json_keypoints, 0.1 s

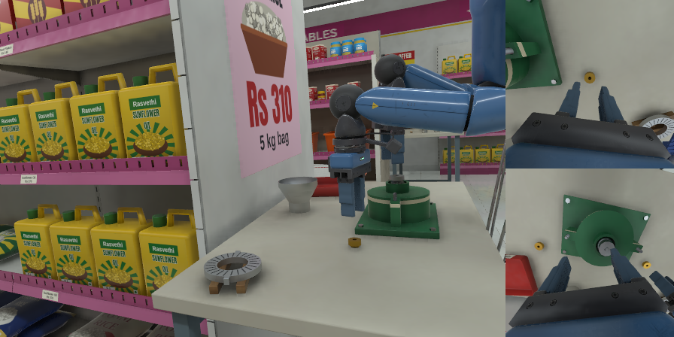R 317 -37 1002, 1 0 -100, -37 93 -1, 75. L 382 198 927, 0 0 -100, 27 96 0, 36. Base. Camera 246 954 1140, 43 -89 -14, -90 -42 -9
{"right": {"points": [315.9, -36.0, 1122.5, 334.3, -80.6, 1002.8, 299.7, 7.5, 1002.1]}, "left": {"points": [381.8, 197.7, 1047.2, 389.9, 224.5, 927.1, 374.6, 170.5, 927.2]}, "base": [0.0, 0.0, 0.000]}

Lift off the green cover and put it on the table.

{"right": {"points": [307.7, -11.7, 1108.2, 318.2, -57.6, 988.1, 297.0, 34.7, 988.4]}, "left": {"points": [382.0, 197.9, 1054.9, 394.4, 222.9, 934.9, 370.4, 172.2, 934.9]}}
